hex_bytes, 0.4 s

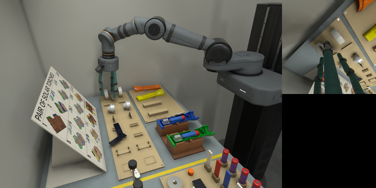R -200 470 898, -10 99 -4, 94 11 32, 66. Base. Camera 1324, -3 48 88, 100 6 0

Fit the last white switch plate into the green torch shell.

7F87BB877713803817843800800800
